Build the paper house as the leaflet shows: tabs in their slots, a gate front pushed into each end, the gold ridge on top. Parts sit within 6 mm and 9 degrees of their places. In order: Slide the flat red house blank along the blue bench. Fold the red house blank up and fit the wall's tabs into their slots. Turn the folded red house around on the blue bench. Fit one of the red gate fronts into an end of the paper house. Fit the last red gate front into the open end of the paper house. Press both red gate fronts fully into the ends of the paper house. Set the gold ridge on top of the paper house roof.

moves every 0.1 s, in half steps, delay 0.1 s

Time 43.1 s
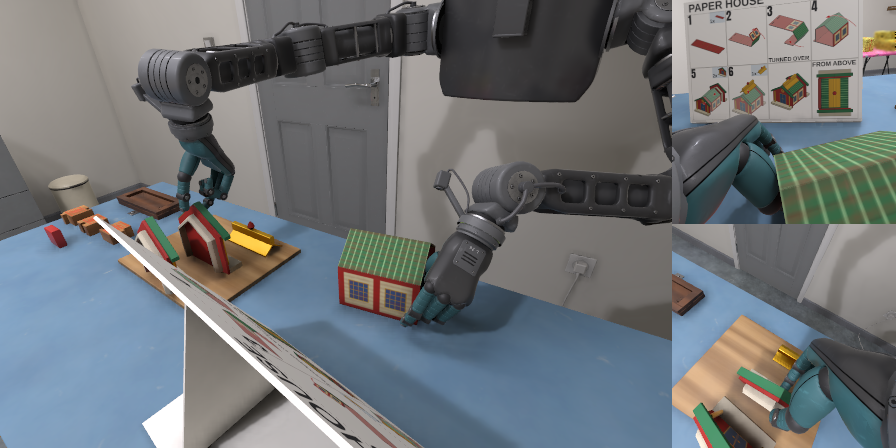C529 R432565389462588472547545576010t515529625i515564626m506543574r490540566e479507460 L524589344456588516536502593027t516484624i516426625m506457569r490459561e645557373

Rt500505500i501494500 L534472473500530500500i499498500m500499505r500500504
Rt500505500i501494500 L530478469502536498500m500500504r500500503
Rt500505500i501494500 L523480462502538498500m500500502
Rt500505500i501493500 L519482458500538500500
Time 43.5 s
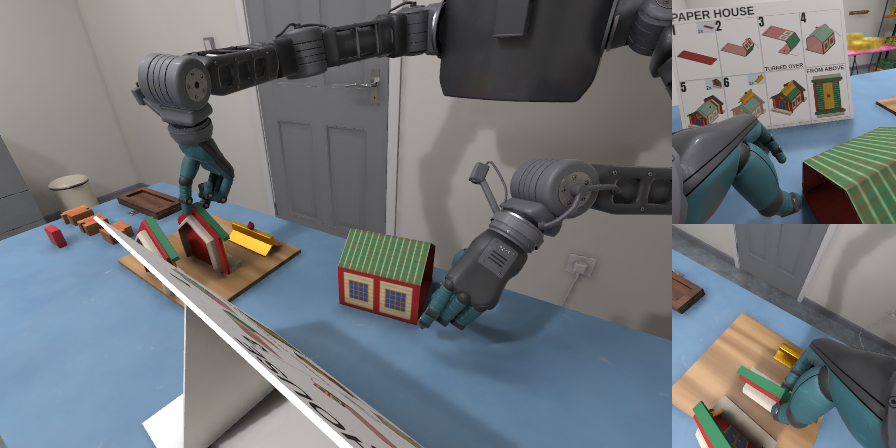C529 R431566388462588472547545576002t515534625i516558626m506544574r490540566e479507459 L530584338462589526558501582027t515483624i515424625m506457574r490459566e652549367

Rt500506498i500493498 L520486456500538500500
R500500500t501514495i502486494m500500497r500500498 L523492458502540500500
Rt502522491i503480490r500500497 L525496460502540500500
Rt502516495i502490495m500500497 L523498464500536500500
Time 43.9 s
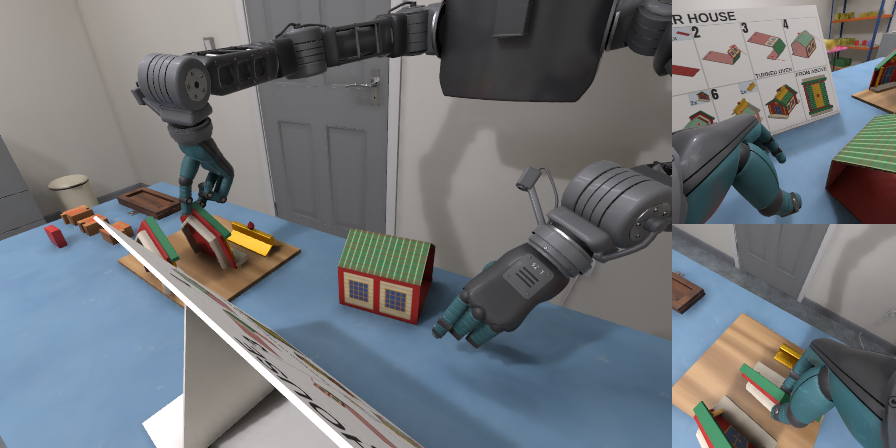C529 R431566388462588472547545576000t515534624i516554625m506544572r490540564e479507459 L535582329471588536578500562027t515483624i515424625m506457574r490459566e652543362

Rt502511497i502493497m500500497r500500497 L514500479500522500500
Rt502510497i501494498m500500497r500500497
Ri501493497m500500497 L500500502500502500500
Ri501492497m500500497r500500497 L500500502
